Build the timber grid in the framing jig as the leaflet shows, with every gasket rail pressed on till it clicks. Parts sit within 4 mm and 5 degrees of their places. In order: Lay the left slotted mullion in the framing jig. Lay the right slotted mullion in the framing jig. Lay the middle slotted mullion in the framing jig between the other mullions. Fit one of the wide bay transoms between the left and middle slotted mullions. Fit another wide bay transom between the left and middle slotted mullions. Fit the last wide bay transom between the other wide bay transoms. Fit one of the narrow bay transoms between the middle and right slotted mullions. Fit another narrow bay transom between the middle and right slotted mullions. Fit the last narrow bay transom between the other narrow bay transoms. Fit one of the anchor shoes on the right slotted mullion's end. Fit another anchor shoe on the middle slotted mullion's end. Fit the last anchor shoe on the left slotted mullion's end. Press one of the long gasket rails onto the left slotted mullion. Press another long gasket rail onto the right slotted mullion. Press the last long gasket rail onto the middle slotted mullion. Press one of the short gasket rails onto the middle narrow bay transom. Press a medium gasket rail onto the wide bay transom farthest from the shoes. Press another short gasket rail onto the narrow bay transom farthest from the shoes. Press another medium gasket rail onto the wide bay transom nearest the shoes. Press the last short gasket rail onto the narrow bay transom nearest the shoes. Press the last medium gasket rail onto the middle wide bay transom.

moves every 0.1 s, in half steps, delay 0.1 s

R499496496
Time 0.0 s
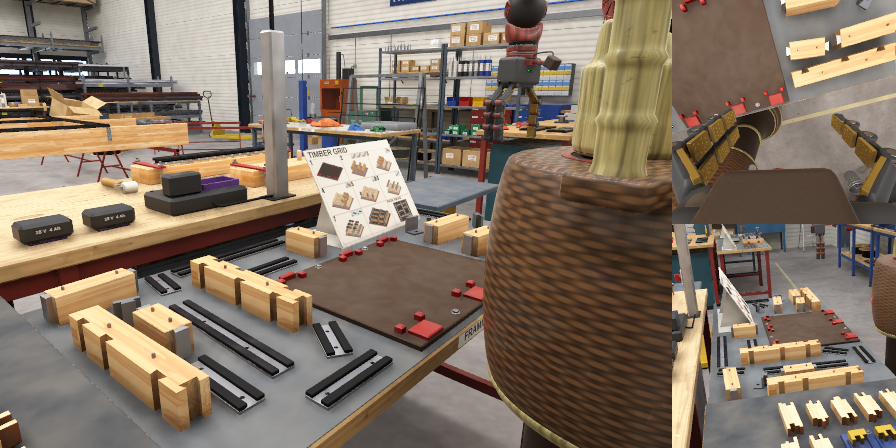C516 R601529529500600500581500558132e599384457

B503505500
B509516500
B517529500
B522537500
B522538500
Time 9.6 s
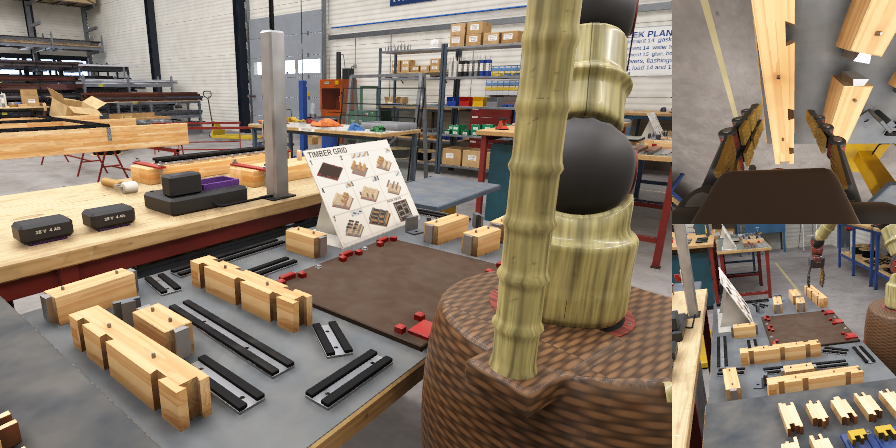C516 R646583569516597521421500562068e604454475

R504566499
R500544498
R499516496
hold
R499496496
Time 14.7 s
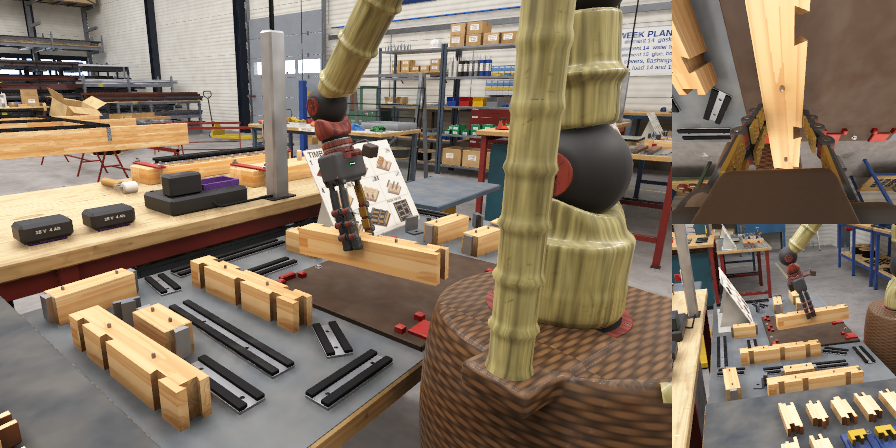C516 R509576485524595482564499577049e541437440

R466548477
R488536492
R502518500
R504502499500502500500
hold
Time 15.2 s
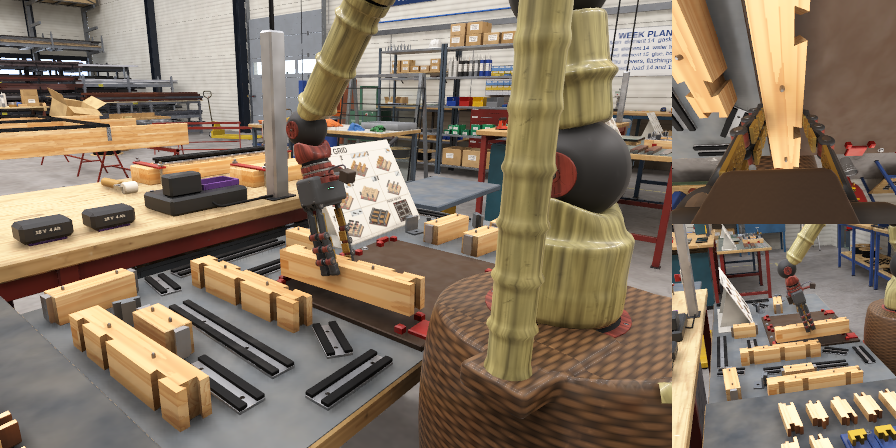C516 R500586480523595480566500575049e534442443

hold
hold
R502500500
R502502500
R502504500
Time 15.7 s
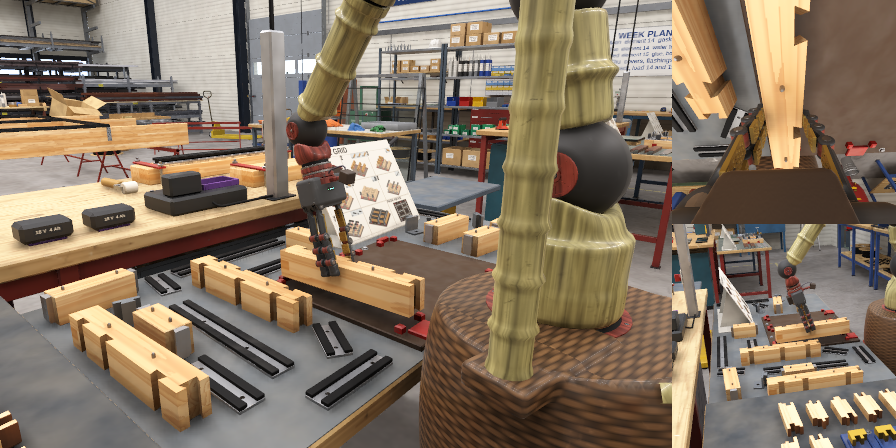C516 R500587480523595481567499575049e534442443

R502504500
R502506500
R502506500
R500504502
R499500504
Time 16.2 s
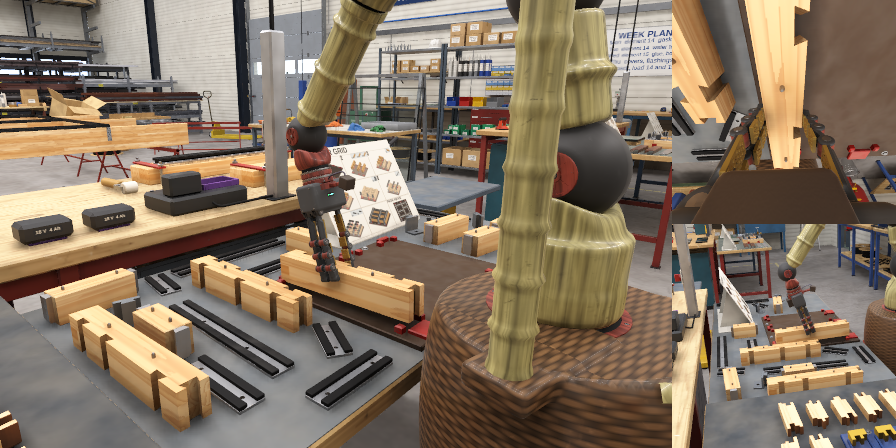C516 R500590480523595480567499575049e532444445

R498500502500502502500
R500502500
R502504500503500504500
R502504500
R502506498503502504500
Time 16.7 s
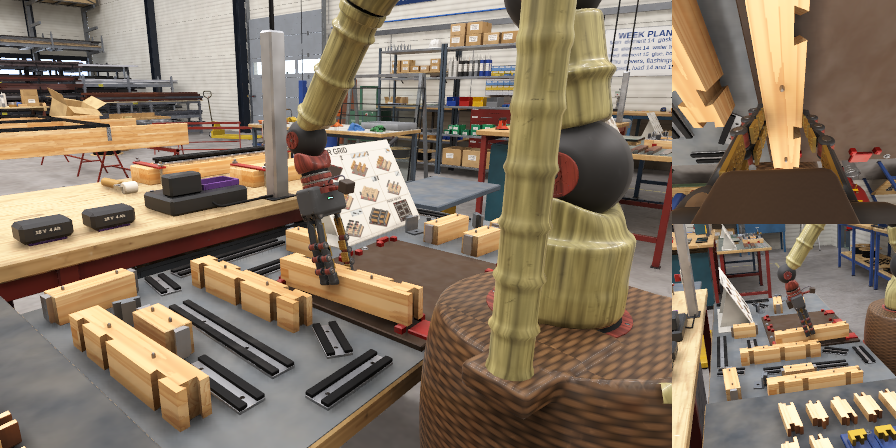C516 R500591480523595481567499575049e532445445

R500502500
R500500500
hold
hold
R502494500500500500500
hold
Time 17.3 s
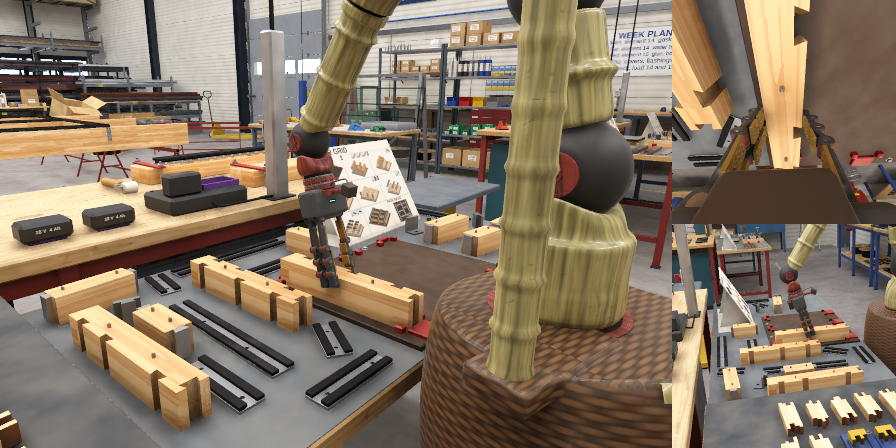C516 R500593480521596482567500575049e532445445

hold
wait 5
R504496499500500500514
hold
hold
hold
